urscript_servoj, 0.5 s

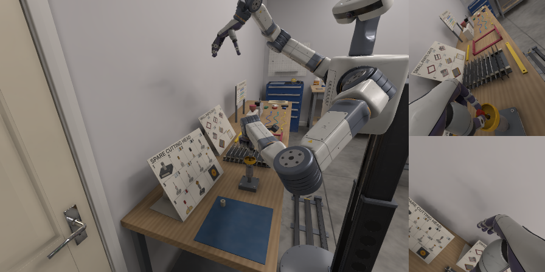R joints 121 12 -77 74 -99 100 -119, 564 3 648, 0 0 -100, 100 0 0, 96, tips 15 -12 123, 21 106 124, 4 106 125, -13 107 122, -28 104 102. L joints 45 48 -63 118 70 -57 -15, 427 75 185, 1 -5 -100, -26 96 -5, 3, tips 15 -34 124, 16 -57 125, 6 -45 63, -10 -42 56, -22 -42 51. Torso joints 901. Camera 293 946 630, 37 -85 -37, -93 -37 -5
servoj([2.1197, 0.2132, -1.3419, 1.2980, -1.7195, 1.7440, -2.0807]) # right
rq_move(0) # right
set_thumb([0.015, -0.012, 0.123]) # right
set_index([0.021, 0.106, 0.124]) # right
set_middle([0.004, 0.106, 0.125]) # right
set_ring([-0.013, 0.107, 0.122]) # right
set_little([-0.028, 0.104, 0.102]) # right
servoj([0.7822, 0.8301, -1.0996, 2.0651, 1.2275, -0.9896, -0.2635]) # left
rq_move(248) # left
set_thumb([0.015, -0.034, 0.124]) # left
set_index([0.016, -0.057, 0.125]) # left
set_middle([0.006, -0.045, 0.063]) # left
set_ring([-0.010, -0.042, 0.056]) # left
set_little([-0.022, -0.042, 0.051]) # left
set_torso([0.901])

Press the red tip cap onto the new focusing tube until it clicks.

servoj([2.1194, 0.2128, -1.3422, 1.2968, -1.7198, 1.7436, -2.0815]) # right
servoj([0.7710, 0.8277, -1.1053, 2.0550, 1.2196, -0.9781, -0.2727]) # left
rq_move(255) # left
set_thumb([0.016, -0.039, 0.122]) # left
set_index([0.017, -0.052, 0.123]) # left
set_ring([-0.010, -0.042, 0.057]) # left
set_little([-0.022, -0.042, 0.050]) # left
